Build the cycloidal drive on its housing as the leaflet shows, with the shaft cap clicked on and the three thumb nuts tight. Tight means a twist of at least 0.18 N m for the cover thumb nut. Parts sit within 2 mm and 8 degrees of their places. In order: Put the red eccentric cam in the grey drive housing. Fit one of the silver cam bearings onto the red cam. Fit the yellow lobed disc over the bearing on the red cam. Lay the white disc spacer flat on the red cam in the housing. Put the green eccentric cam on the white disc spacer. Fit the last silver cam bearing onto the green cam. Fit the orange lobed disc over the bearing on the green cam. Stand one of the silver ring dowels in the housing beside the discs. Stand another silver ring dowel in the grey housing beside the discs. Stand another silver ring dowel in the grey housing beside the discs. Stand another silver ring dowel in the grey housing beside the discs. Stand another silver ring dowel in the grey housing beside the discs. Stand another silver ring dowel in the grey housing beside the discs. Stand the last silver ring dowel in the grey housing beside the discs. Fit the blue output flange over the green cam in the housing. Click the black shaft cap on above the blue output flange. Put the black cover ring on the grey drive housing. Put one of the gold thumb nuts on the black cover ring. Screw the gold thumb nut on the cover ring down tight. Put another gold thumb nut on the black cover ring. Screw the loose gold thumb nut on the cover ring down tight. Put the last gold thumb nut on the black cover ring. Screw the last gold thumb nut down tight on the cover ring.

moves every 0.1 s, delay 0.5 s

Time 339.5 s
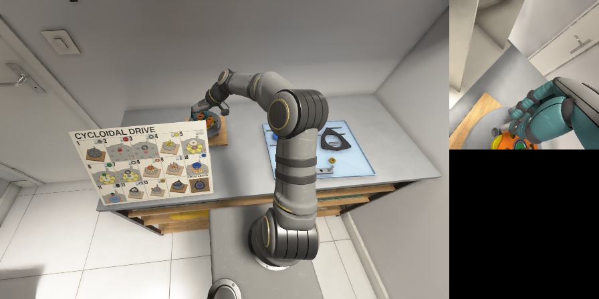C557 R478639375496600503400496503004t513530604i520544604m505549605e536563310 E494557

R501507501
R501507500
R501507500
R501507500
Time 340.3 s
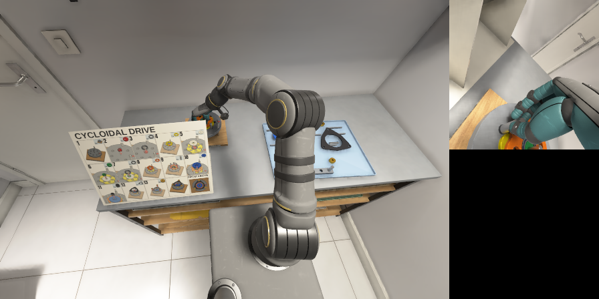C557 R477644375497600503400497503004t513530604i520544604m505549605e536564312 E494557

hold
hold
hold
R501500500t499503499m500497499
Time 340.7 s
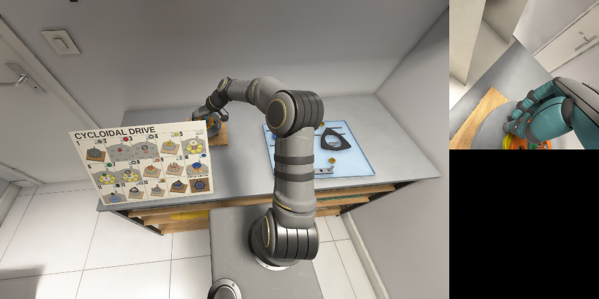C557 R478646375497600503400497503004t513530604i520544604m505549605e536565313 E494557

Rt500501500m500499500
Rt500499500i500501500m500501500
Rt500498500i500502500m500502500
Rt500498500i500503500m500502500
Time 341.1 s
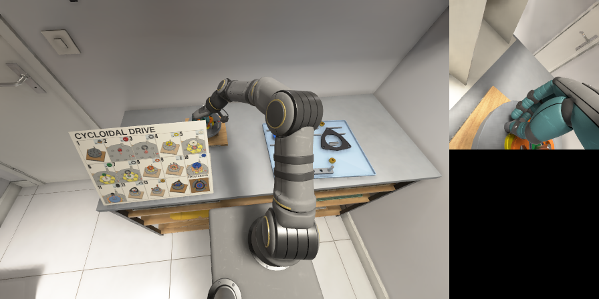C557 R477647375497600503400497503004t513530604i520544604m505549605e536566313 E494557

Rt500497500i500503500m500503500
Rt500496500i500507501m500505500
Ri500507501
Rt500497500i500506501
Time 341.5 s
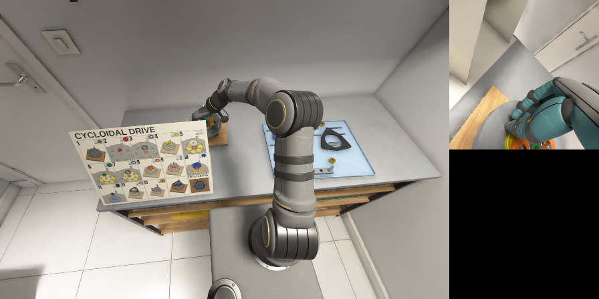C557 R477647375497600503400497503006t513529604i520545604m505550605e536566313 E494557

hold
R500497500
R500490500i500501500
R504483499500501500500
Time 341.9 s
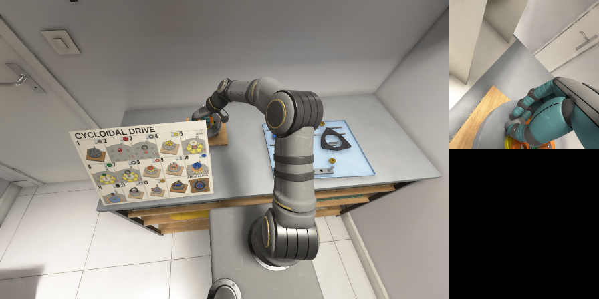C557 R477647375497600503400497503014t513526604i520550605m505554605e536566313 E494557

R516479496499506500500m501499500
R532481491499512500500
R549489486499518500500
R560497482500522500500
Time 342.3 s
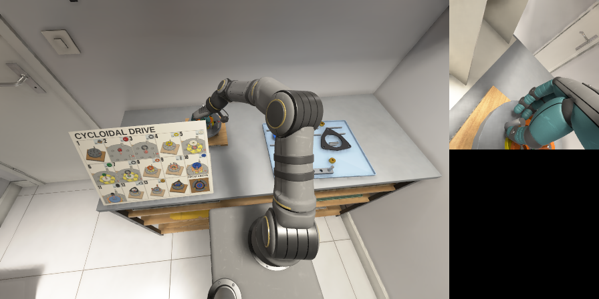C557 R477647375497600503400497503019t513524604i520554605m505556605e536566313 E494557

R567504480499524499500
R569506479499525499500
R570507479499526499500
R569507479499526500500
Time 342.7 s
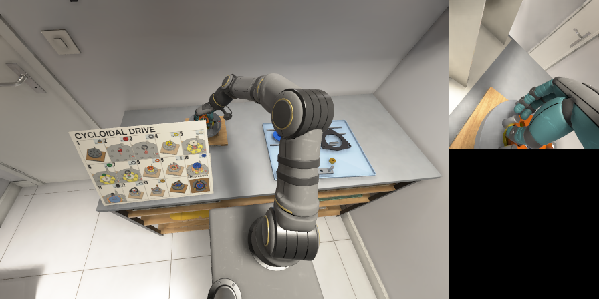C557 R483641373497600502401497511019t513523604i520555605m506555605e538562309 E494557

R569507479499526500500
R569507480499525499500
R569507480499525499500
R569508480499525499500
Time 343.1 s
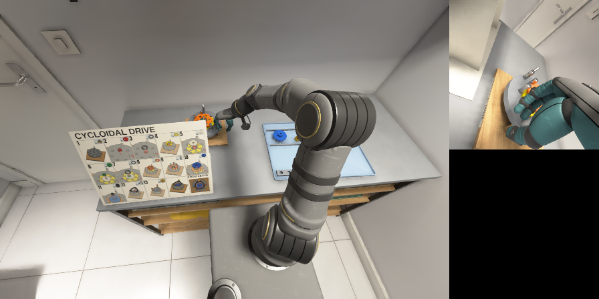C557 R504642367498600503407497536019t513523604i520555605m506555605e544553297 E494557

R569508480499526500500
R569508479499526500500
R568507479499526500500
R568507479499525499500
